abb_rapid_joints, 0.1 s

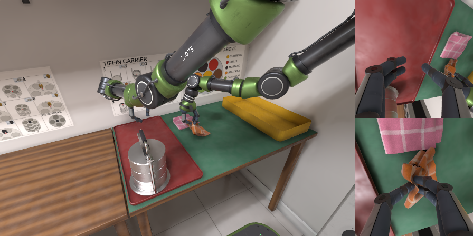R joints -30 34 53 25 -74 115, 590 91 73, 0 -21 -98, 0 -98 21, 0, tips 0 -6 143, 12 7 144, -12 8 145. L joints 24 43 42 56 -101 80, 665 341 143, 0 -31 -95, 18 -94 30, 32, tips 0 25 145, 12 -24 147, -12 -24 146. Torso joints 687. Base. Camera -114 466 570, 80 -33 -50, -40 -92 -4
T_ROB_R: MoveAbsJ [-29.7,34.1,53.5,24.9,-74.2,115.4], vmax, fine, tool0;
T_ROB_R: g_MoveTo 0.0;
T_ROB_R: Set_thumb [0.0,-6.1,142.6];
T_ROB_R: Set_index [11.5,6.9,144.4];
T_ROB_R: Set_middle [-11.5,8.3,144.9];
T_ROB_L: MoveAbsJ [24.0,43.2,42.0,55.8,-100.9,80.4], vmax, fine, tool0;
T_ROB_L: g_MoveTo 31.8;
T_ROB_L: Set_thumb [0.0,24.8,145.5];
T_ROB_L: Set_index [11.5,-23.9,146.6];
T_ROB_L: Set_middle [-11.5,-24.3,146.4];
Set_torso [687.4];
Set_base [0.0,0.0,0.0];

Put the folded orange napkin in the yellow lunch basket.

T_ROB_R: MoveAbsJ [-28.8,32.7,58.5,24.6,-77.9,116.2], vmax, fine, tool0;
T_ROB_R: Set_thumb [0.0,8.3,134.9];
T_ROB_R: Set_index [11.5,-4.4,139.4];
T_ROB_R: Set_middle [-11.5,-4.1,139.1];
T_ROB_L: g_MoveTo 32.1;
T_ROB_L: Set_thumb [0.0,25.3,145.3];
T_ROB_L: Set_index [11.5,-23.7,146.5];
T_ROB_L: Set_middle [-11.5,-25.0,146.6];
